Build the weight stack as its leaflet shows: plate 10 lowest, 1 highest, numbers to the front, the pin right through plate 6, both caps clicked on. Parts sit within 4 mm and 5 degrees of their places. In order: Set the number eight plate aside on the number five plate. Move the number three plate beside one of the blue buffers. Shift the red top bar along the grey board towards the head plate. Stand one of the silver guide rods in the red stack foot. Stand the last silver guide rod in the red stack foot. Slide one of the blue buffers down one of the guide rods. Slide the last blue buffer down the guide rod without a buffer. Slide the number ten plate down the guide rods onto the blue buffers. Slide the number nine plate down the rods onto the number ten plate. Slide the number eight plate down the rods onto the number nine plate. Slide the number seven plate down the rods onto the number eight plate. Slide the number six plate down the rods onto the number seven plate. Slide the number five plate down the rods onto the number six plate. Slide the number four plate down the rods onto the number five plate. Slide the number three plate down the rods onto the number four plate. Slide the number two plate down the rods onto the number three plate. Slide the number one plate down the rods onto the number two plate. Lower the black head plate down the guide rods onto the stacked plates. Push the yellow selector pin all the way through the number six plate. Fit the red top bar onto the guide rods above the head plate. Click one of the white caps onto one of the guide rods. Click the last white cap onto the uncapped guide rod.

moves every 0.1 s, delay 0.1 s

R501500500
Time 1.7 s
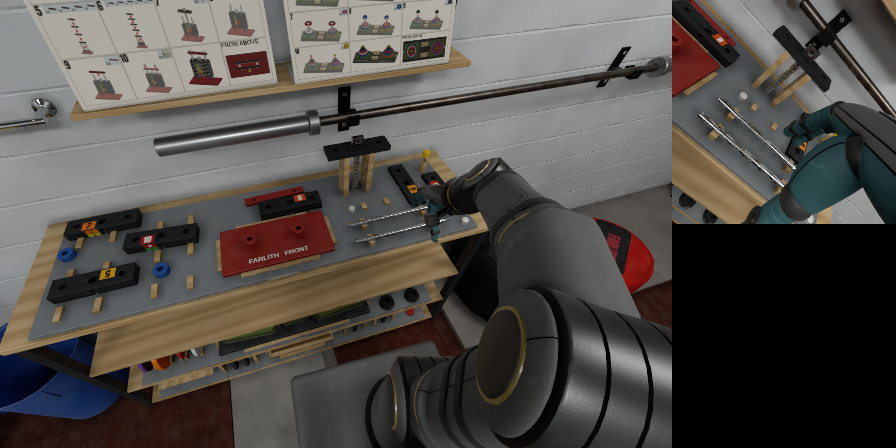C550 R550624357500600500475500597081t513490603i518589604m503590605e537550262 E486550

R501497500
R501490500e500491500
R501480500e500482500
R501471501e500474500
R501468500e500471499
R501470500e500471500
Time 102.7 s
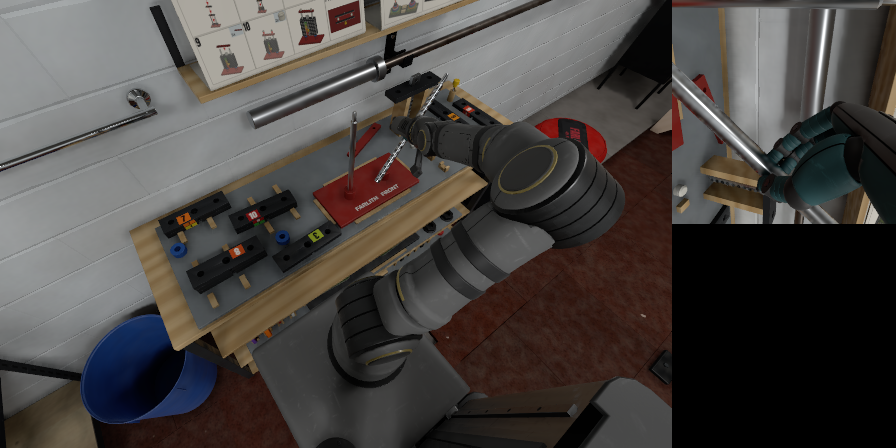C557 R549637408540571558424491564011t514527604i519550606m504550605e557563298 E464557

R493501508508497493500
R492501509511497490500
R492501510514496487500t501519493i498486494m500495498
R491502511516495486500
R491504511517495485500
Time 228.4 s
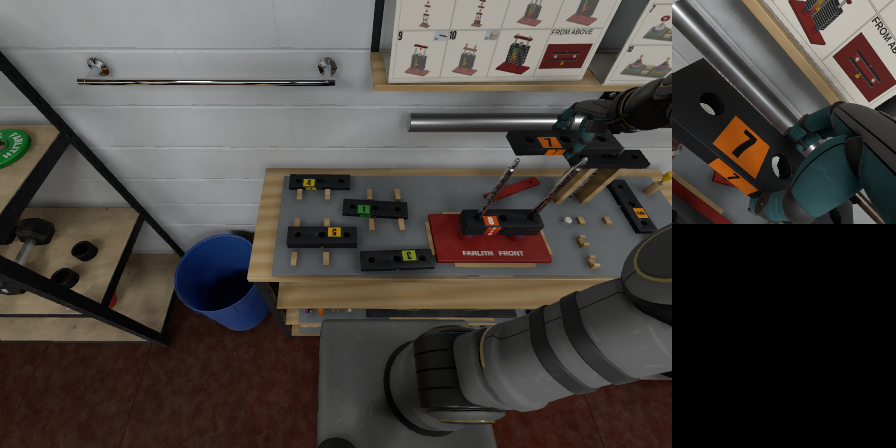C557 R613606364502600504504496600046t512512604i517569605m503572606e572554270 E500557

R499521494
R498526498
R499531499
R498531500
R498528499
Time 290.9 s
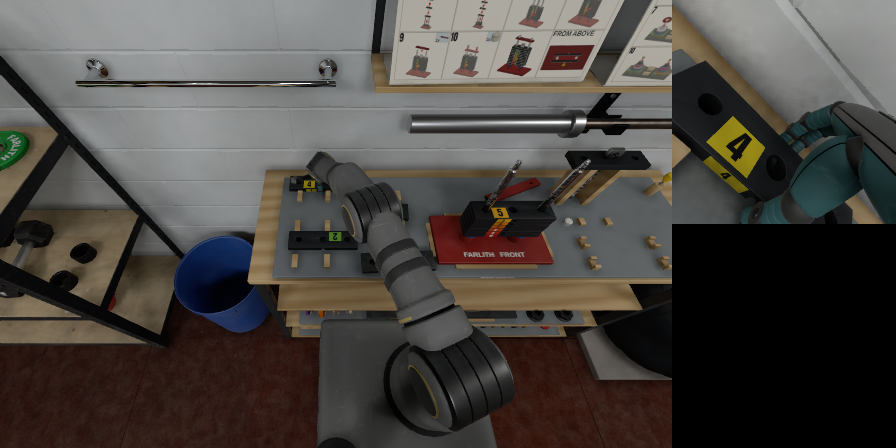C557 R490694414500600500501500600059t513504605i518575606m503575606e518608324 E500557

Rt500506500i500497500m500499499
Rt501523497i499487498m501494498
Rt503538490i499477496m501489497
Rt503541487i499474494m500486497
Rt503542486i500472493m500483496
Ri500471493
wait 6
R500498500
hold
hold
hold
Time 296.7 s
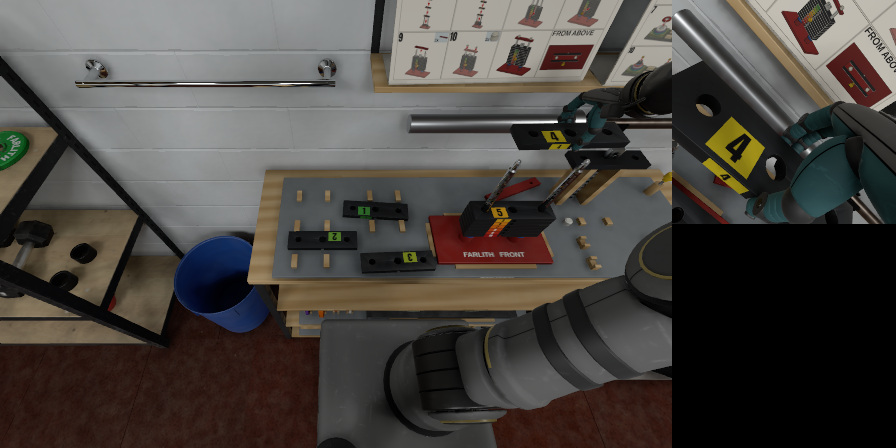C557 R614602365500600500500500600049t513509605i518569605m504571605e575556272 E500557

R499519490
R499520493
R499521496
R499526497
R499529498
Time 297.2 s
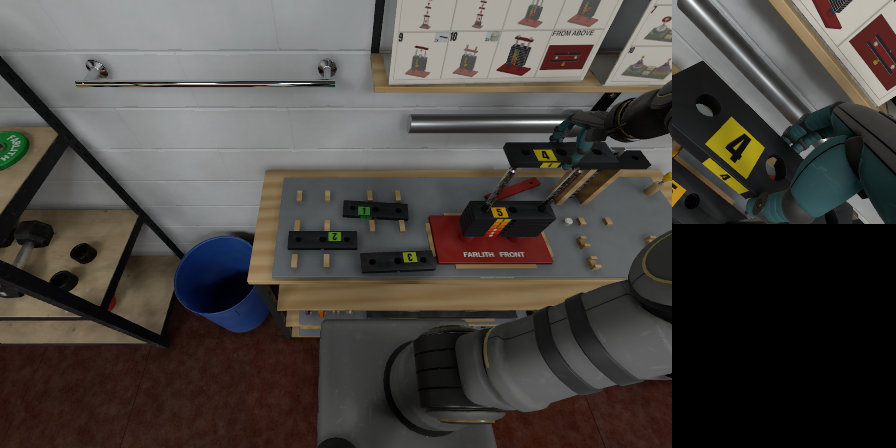C557 R614611362500600499503501600049t513509605i518569605m504571605e574556270 E500557

R498530499
R498526499
R498517499t502542485i499472493m500484497
hold
hold
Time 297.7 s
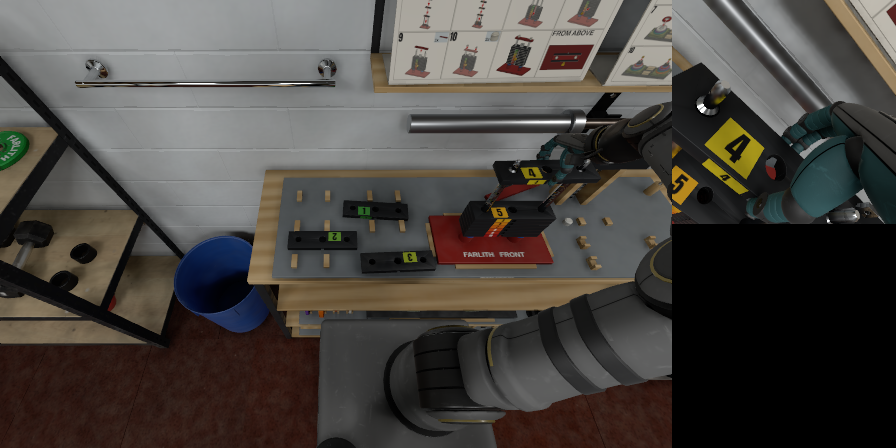C557 R614623362500600499503501600049t512509605i518569605m504572605e577557270 E500557

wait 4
R498495499
hold
hold
R498503498t505541485m500483497
R498513498
R498526498500501500500
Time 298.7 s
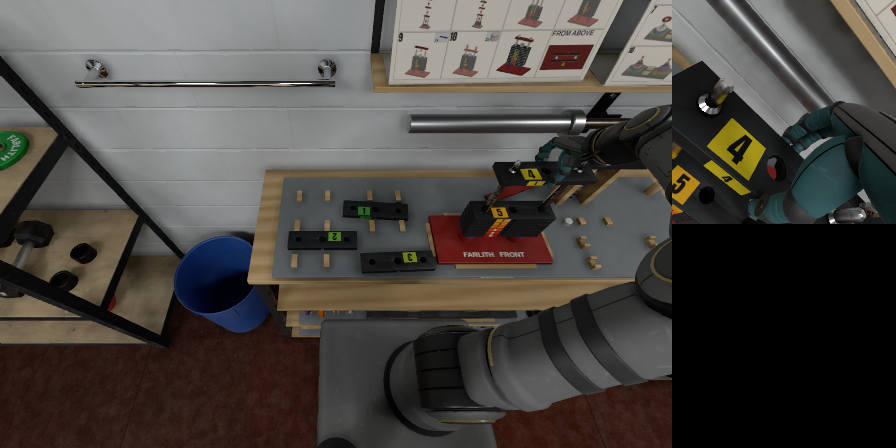C557 R614624362500600499503501600049t511510604i518569605m504572605e577557270 E500557

R498534499500501499500
R498541499
R498545499501501499500
R498543499501501499500
R498538499
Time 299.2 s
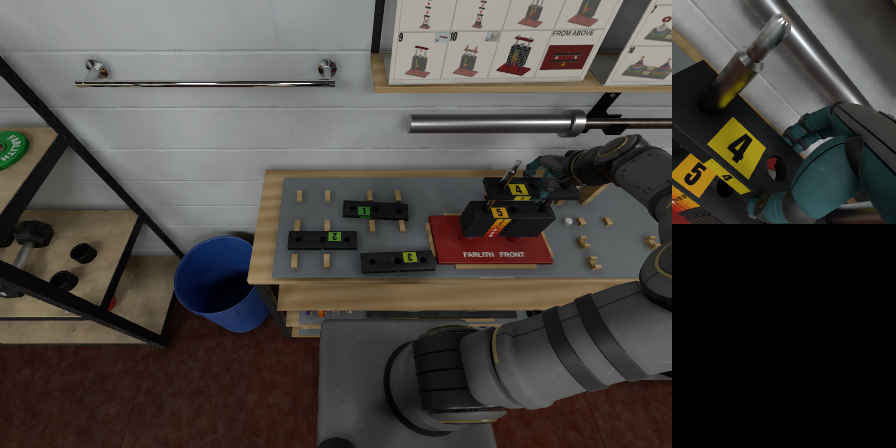C557 R614639361501600499504501600048t512509604i518569605m504572605e581561272 E500557

R498529498
R498521499
R498515498
R498511499
R498506499
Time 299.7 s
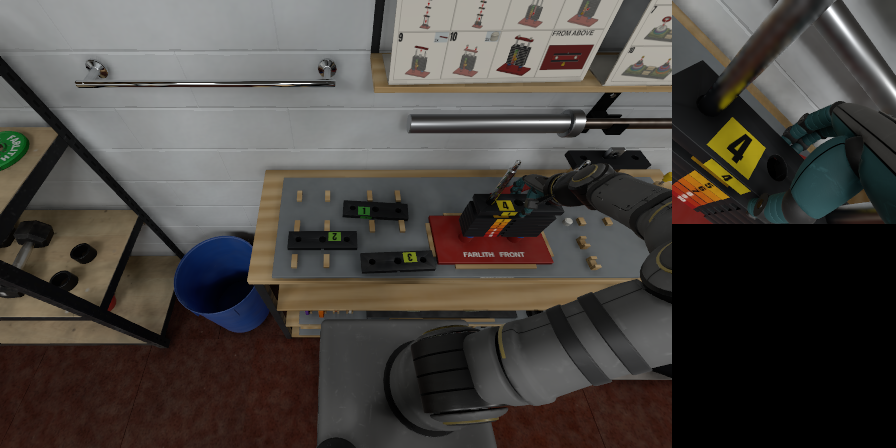C557 R614652361501600499504501600048t512509604i518569605m504572605e586565274 E500557

hold
R499497499
hold
hold
R499498499t502522496i500485498m499491499
Rt500499500i500499500m500499500
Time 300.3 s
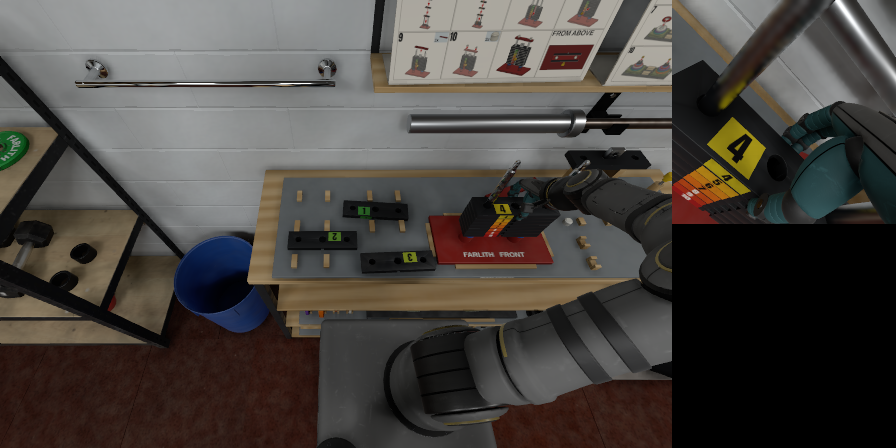C557 R613655361501600499504501600048t512509604i518569605m504572605e587566275 E500557

Ri500501500m500501500
Rt500499500i500502500m500502500
Ri500502500m500502500
Rt500499500i500502500m500503500
Rt501491499i500508500m500508500
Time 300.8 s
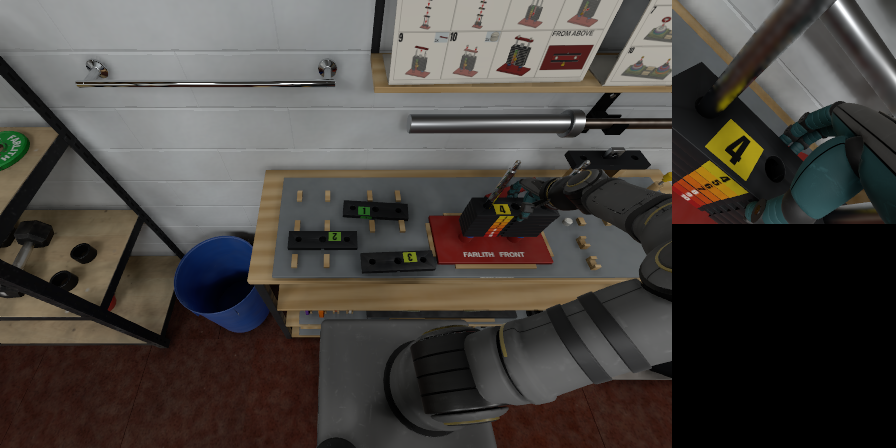C557 R614655362502600499504500600055t512506604i518573605m504574606e587566275 E500557

Rt501490500i500512500m500510500
Rt501493500i500508500m500506500
Rt500498501i500501500m500501500
Rt500501501i499496500m500497500
hold
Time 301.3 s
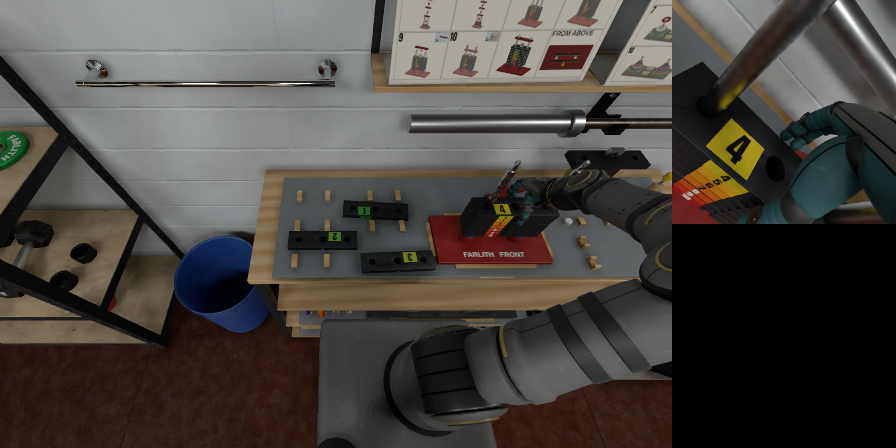C557 R614655361501600499504501600073t513497604i518582606m503582606e587566275 E500557

Rt500502500
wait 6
R500499500
R500500501
hold
hold
hold
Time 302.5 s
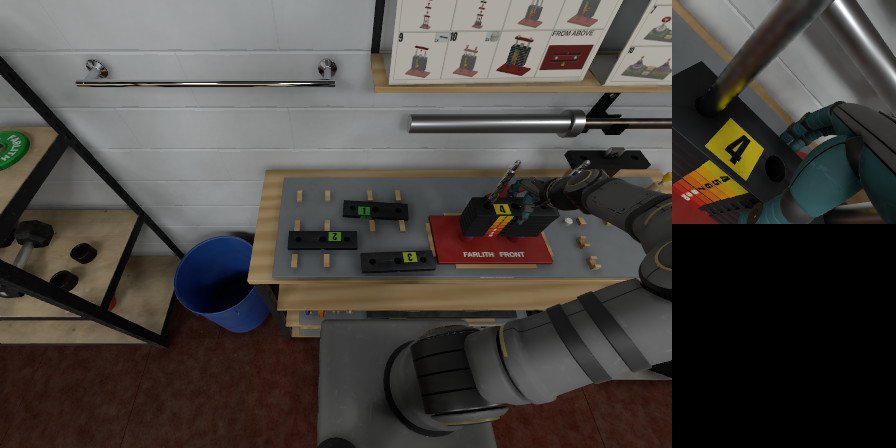C557 R614655362501600499504501600068t513499605i517580606m503580606e587566275 E500557

hold
R499490498
R499482495
R499477488
R499478480
R499482470
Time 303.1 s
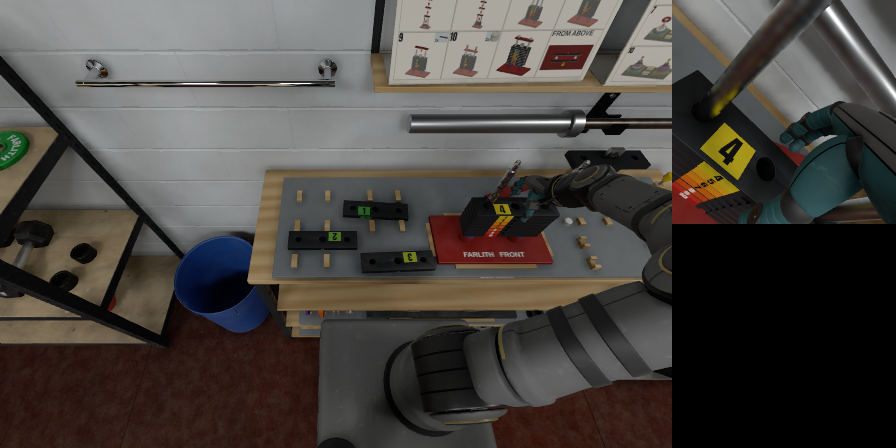C557 R614650360502600499505500600068t513499605i517580606m503580606e586564273 E500557

R499487463e490489467
R497492464500497500500
R494496469500494500500
R489500476500488500500
R484503480500483500500
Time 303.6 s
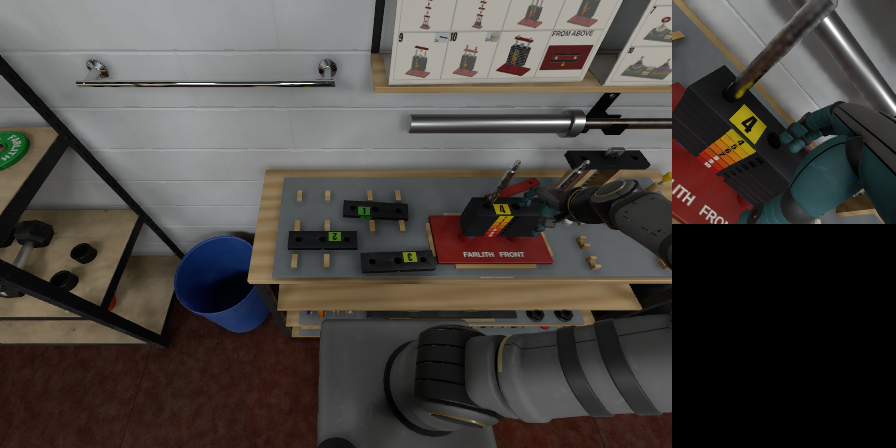C557 R613646348502600500501500600068t513499605i517580606m503580606e582561262 E500557

R480505482500478500500
R477506484500476500500
R476506486499474501500
R475506488499474500500
R476506489499473501500
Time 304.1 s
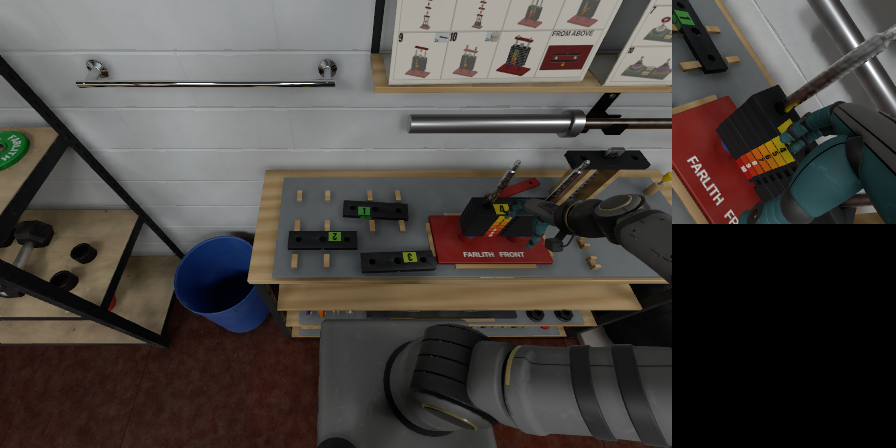C557 R605648341502600500472500596068t513499605i517580606m503580606e585564254 E500557

R477506490500473500500
R478506490500473500500
R478506491500474500500
R478506492500474500500
R478506492500473500500
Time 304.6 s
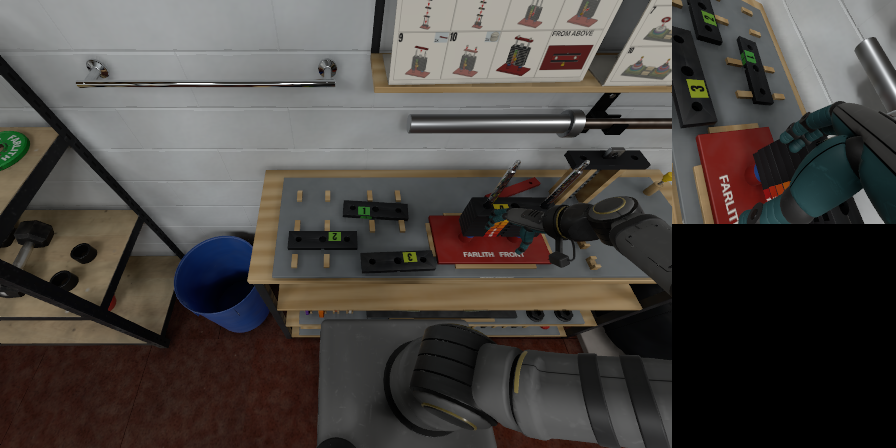C557 R597651337502600501440501580068t513499605i517580606m503580606e589569252 E500557

R479505493499473501500
R480505493499473500500
R480505493499474500500
R480505493500474500500
R480505494500474500500
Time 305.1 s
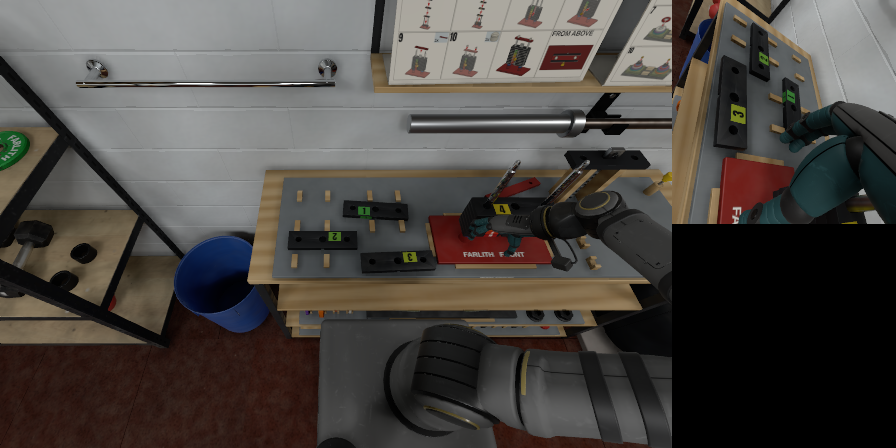C557 R589653334502600501415501553068t513499605i517580606m503580606e593573253 E500557

R480505495500473500500
R480506495499473500500
R480506495499473500500
R480506496499473500500
R480506496500474500500
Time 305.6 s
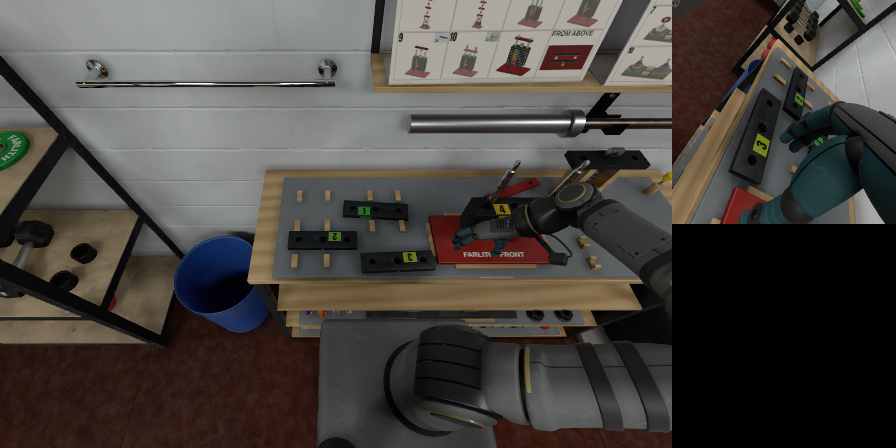C557 R581656332501600501402501520068t513499605i517580606m503580606e597576258 E500557

R480506497500474500500
R480506498500474500500
R481506499499473500500
R481507500499473500500
R481508500499473500500
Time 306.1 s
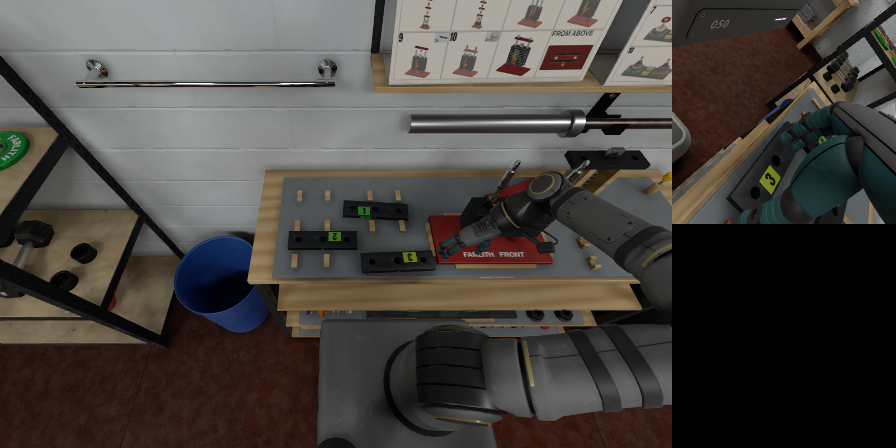C557 R574658331501600501401501484068t513499605i517580606m503580606e599579265 E500557

R480508501500473500500
R481509501500474500500
R481509502500474500500e501512527
R482510503499474500500
R482510504499473500500
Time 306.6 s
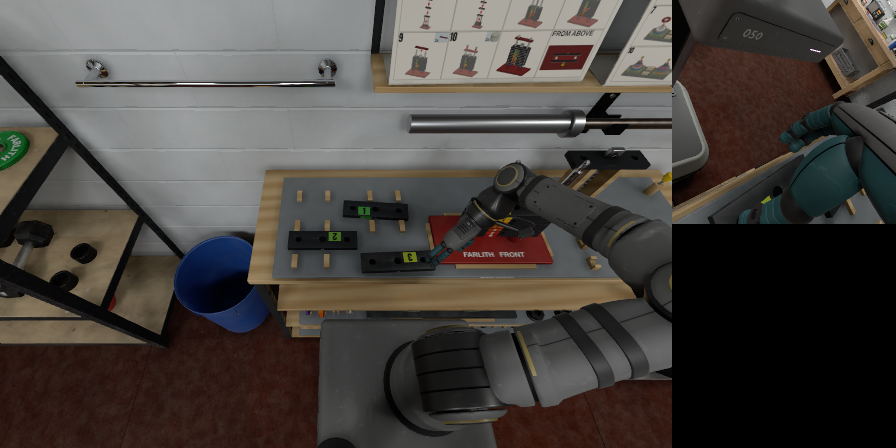C557 R567662332500600501413501450068t513499605i517580606m503580606e599583275 E500557

R482511505499473499500
R482512506500473500500
R482513507500474500500
R482513507500474500500
R482513508500474500500
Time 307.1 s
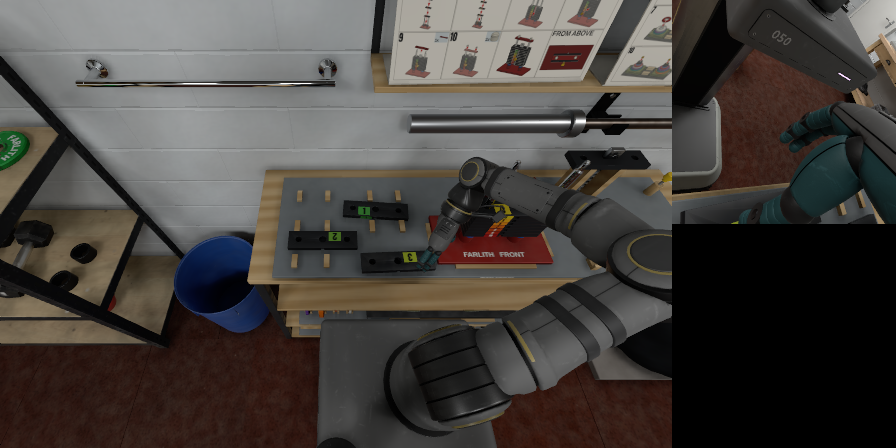C557 R561666333500600500434500425068t513499605i517580606m503580606e598587287 E500557

R482514507500473499500
R482515508500473500500
R482515509500473500500
R481516510500474500500
R480517510500474500500e482516530
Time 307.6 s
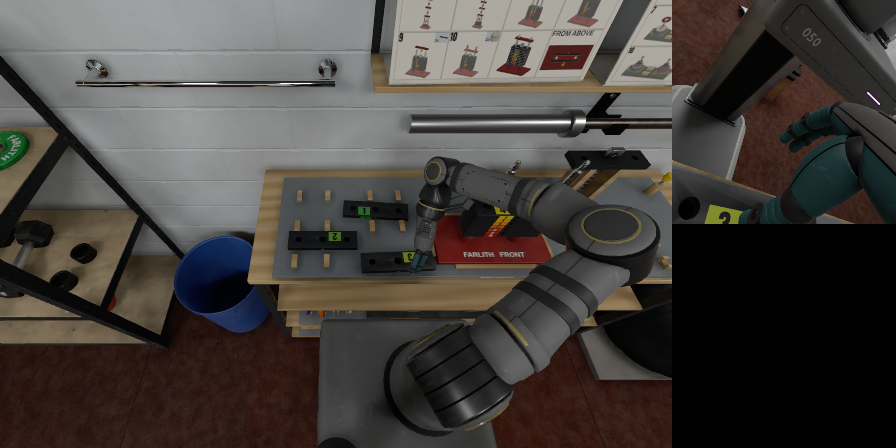C557 R553673337500600500468500405068t513499605i517580606m503580606e593592300 E500557

R480517510500476500500e482517528
R481517509500478500500
R484515509500482500500
R486513507500485499500
R490508505
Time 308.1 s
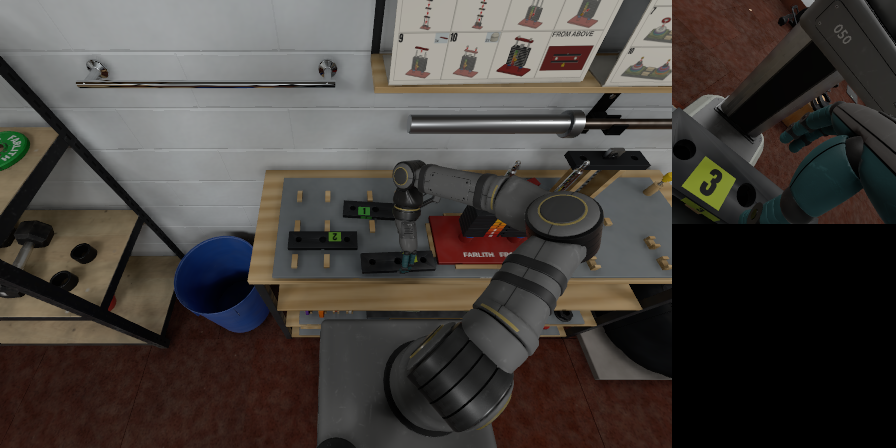C557 R546680341500600499498499400068t513499605i517580606m503580606e586598310 E500557

hold
hold
hold
hold
R500508500501500500500
R500516501
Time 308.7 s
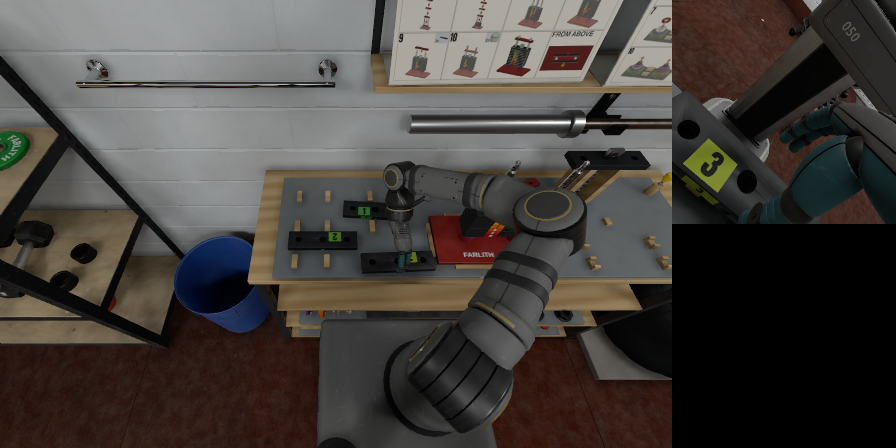C557 R544681342501600499504499400068t513499605i517580606m503580606e583600313 E500557

R500523501502499500500
R500524500
R500522499
R500518499
R500512500
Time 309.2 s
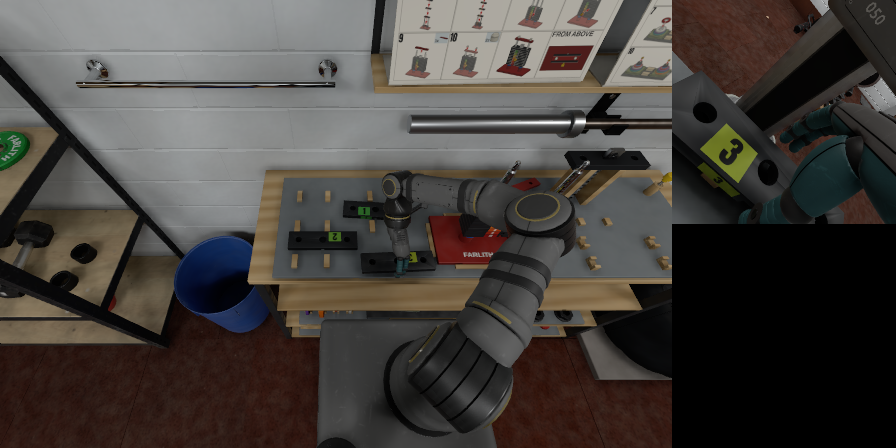C557 R545690342501600501505501400068t513499605i517580606m503580606e582603315 E500557

hold
hold
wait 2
R499500499t500505500i500495500m500495500
R498500499t500510500i500490500m500490500
Rt500511500i500489500m500489500
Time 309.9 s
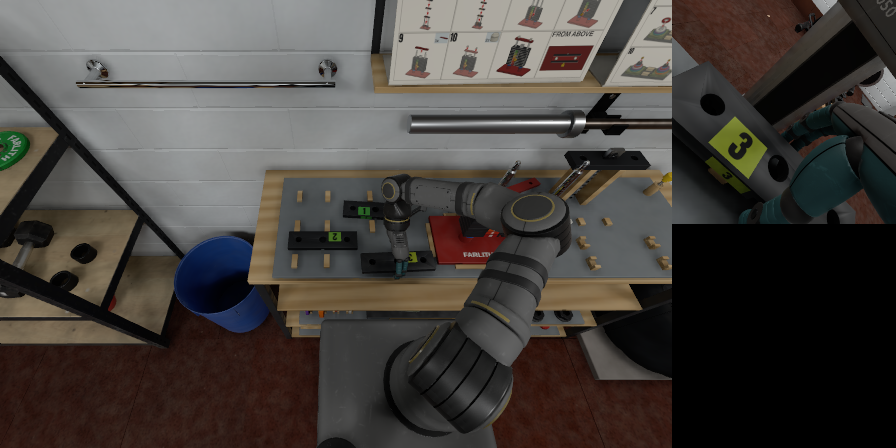C557 R545692342501600501505501400066t513500605i517579606m503579606e582605316 E500557

Rt500511500i500489500m500488500
Rt500499500i500501500m500500499
Rt500515499i500492500m500496499
Rt501531493i500482497m500490497
Rt503542487i500473494m500485496
Rt502539488
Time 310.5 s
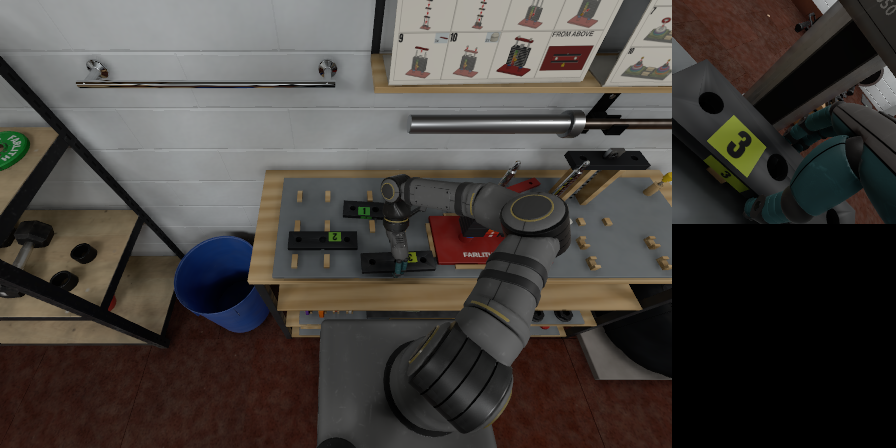C557 R544693342501600501505501400050t514508605i517570606m504572605e582605316 E500557

Rt502541486i500473493m500481496
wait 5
R500496499
hold
hold
Rt501541486
hold
hold
R500492499
R499487499
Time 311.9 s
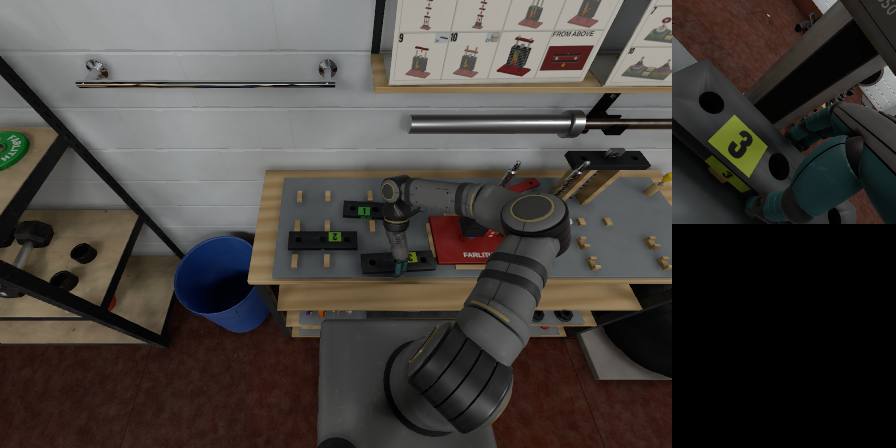C557 R544693342500600501505501400047t514510605i517568605m503571605e582605315 E500557

R499481499
R500476499500501500500e505489494
R502470500500504500500e507486491
R505462502500509500500e509485489
R507458504500514500500e511483486
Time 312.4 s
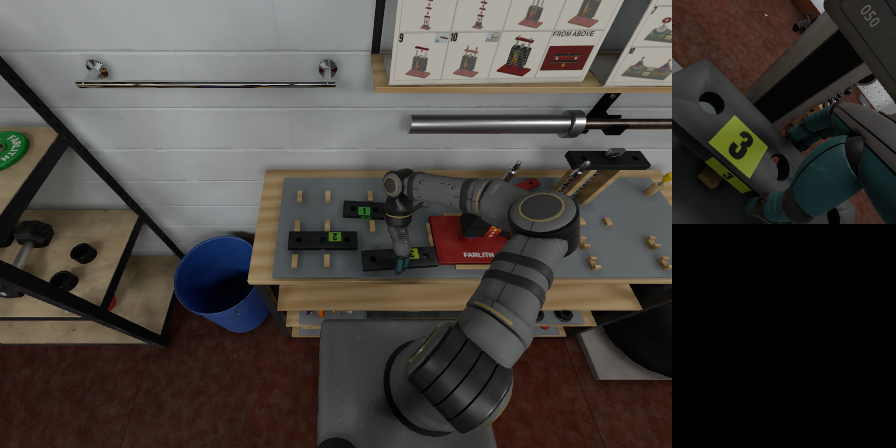C557 R545686342500600501503501400047t513510605i517568605m503571605e583602314 E500557

R509457505500518500500e511482485
R511457505500522500500e511482484
R512458506500524500500e511482483
R512458506500525500500e510481482
R512460506499526500500e509482482
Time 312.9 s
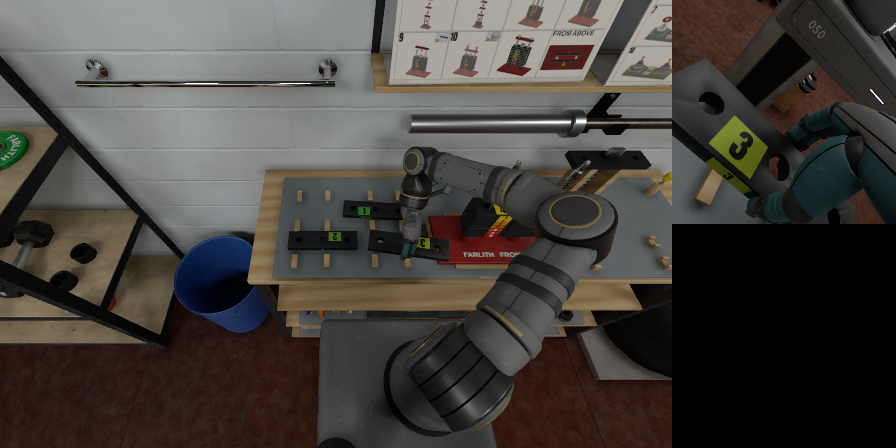C557 R549671344501600501477501403047t513510605i517568605m504571605e587596308 E500557

R512462505499526500500t501541486
R512463506499526500500
R512464505500526500500
R511465505500526500500
R511466505500526500500
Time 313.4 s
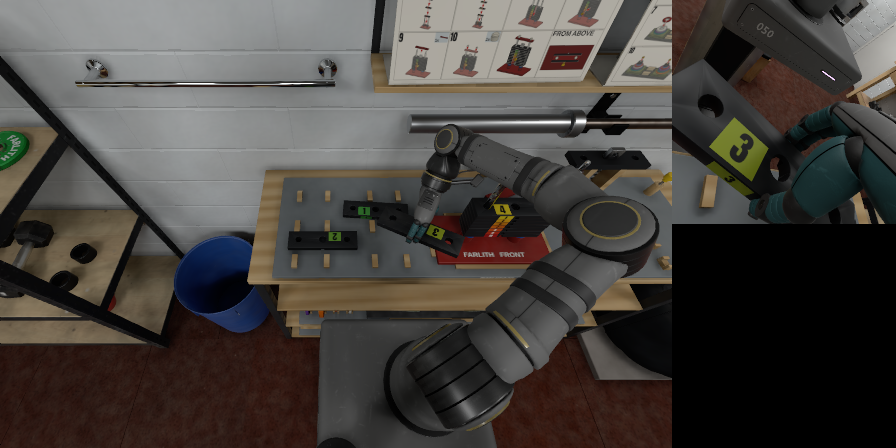C557 R553658347501600500445500417047t511510605i517568605m504572605e591589301 E500557

R511467505499526500500
R511468506499526499500
R511468505499526499500
R510469505500526499500t505541486
R511469504500526500500
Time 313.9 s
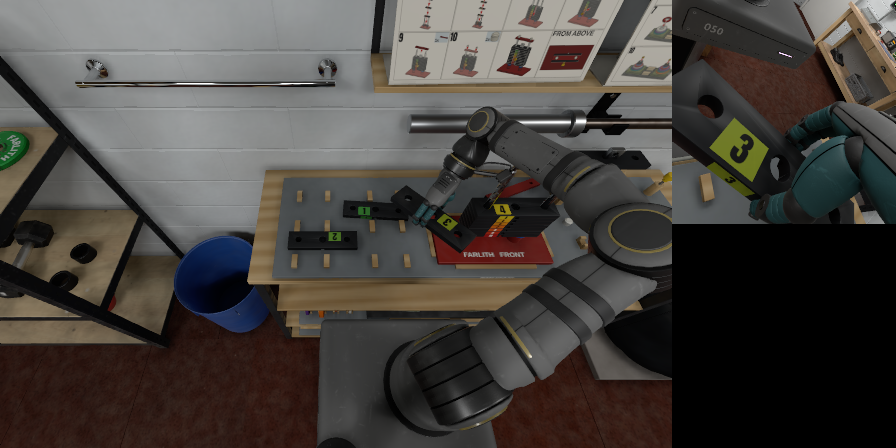C557 R558646349501600499419500441047t510510604i517568605m504572605e592583294 E500557

R511469505500526500500
R511469504500526500500
R511469505500526500500
R511470504500526499500
R511470505500526499500e499487481
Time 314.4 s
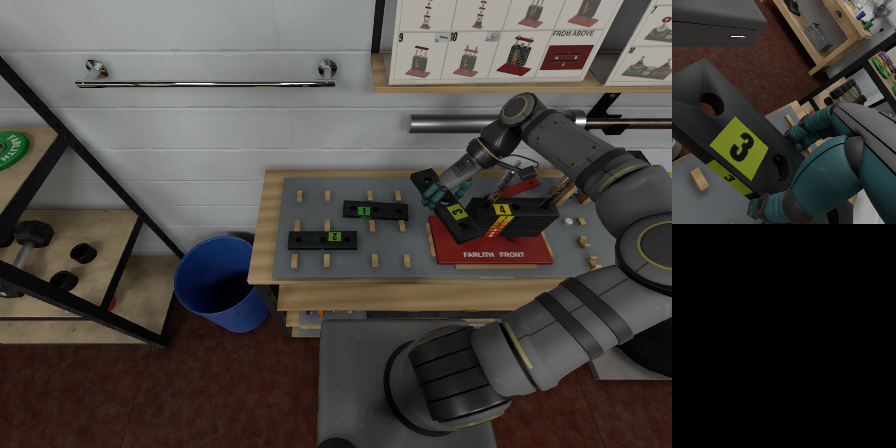C557 R562636352501600498404501473047t512510605i517568605m504572605e593577286 E500557

R512470505500526499500e498488481
R512470505500526500500e497487481
R513470504500526500500e493485481
R513471504500526500500e491484481
R513471504500526500500e490484482
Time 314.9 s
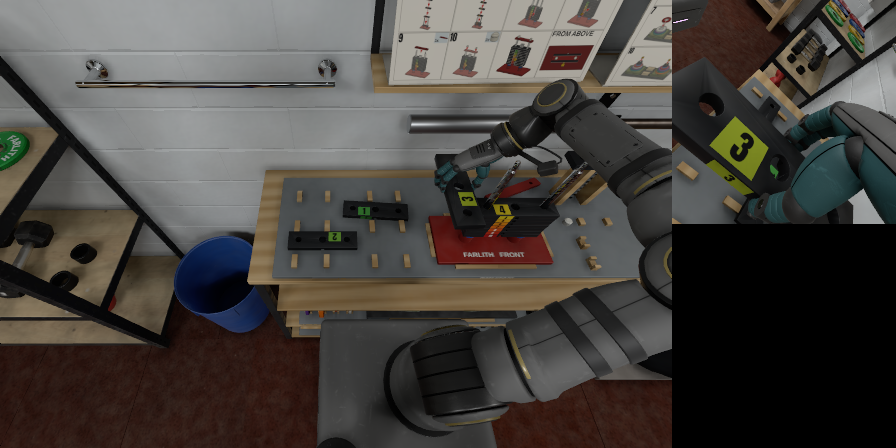C557 R567626354501600498400501508047t512510605i517568605m504572605e592572279 E500557

R513471505501526500500e489484483
R514471505501526500500e488484484
R515471505501526499500e487484485
R517472504500526499500e486484486
R518473504500526499500e486485487
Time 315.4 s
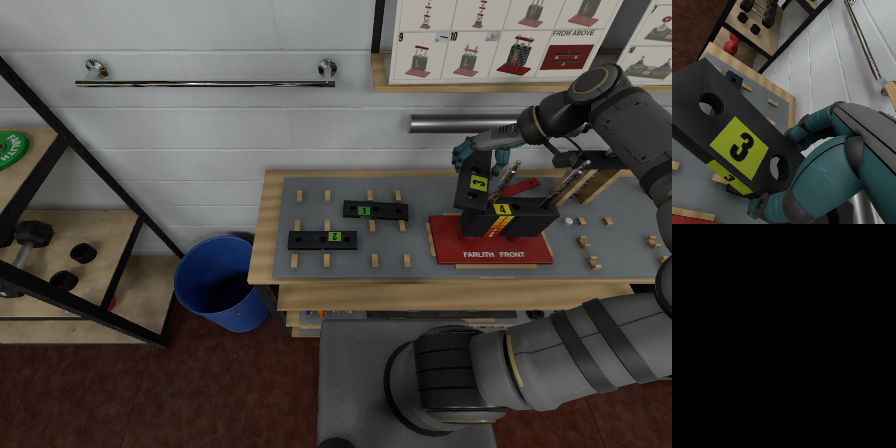C557 R573616356501600498409501542047t512510605i517568605m504572605e588566272 E500557

R519473505500526500500t505541486e485486489
R521474505501526500500e485487490
R523475505501526500500e485487492
R525478505501526500500e486488493
R527480505501526500500e487490495
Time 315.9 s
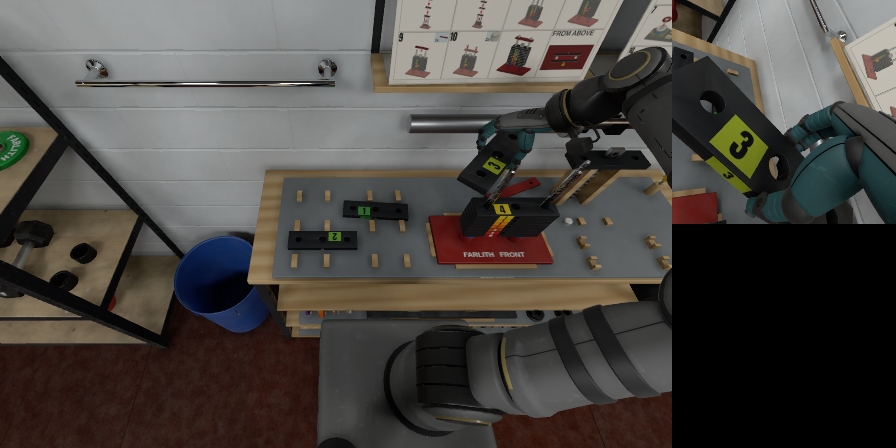C557 R581608358500600498430501571047t514510605i517568605m504571605e582561267 E500557

R529483505501526500500e488492497
R532485504501526499500e489493499
R534488504500526500500e491494501
R535490504500526500500
R538490505501526500500
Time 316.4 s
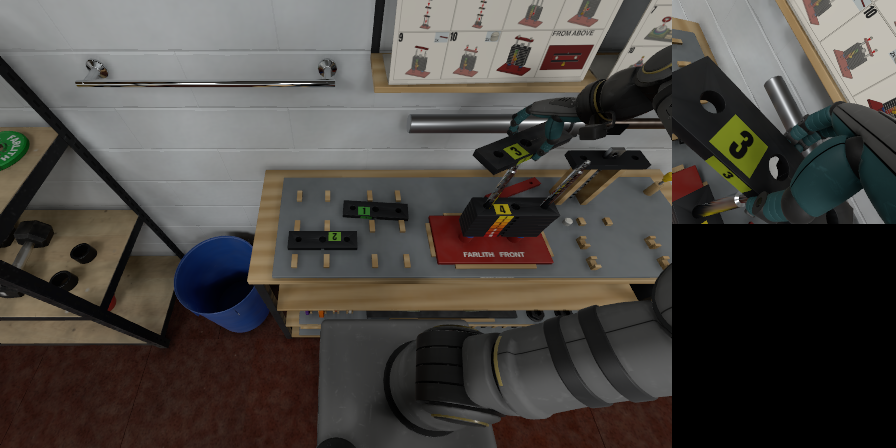C557 R594604361500600499458501591047t514510605i517568605m504571605e578558266 E500557

R538490506501525499500
R538490506501524499500
R535490506500521499500
R530492505500518500500
R524494505500514500500
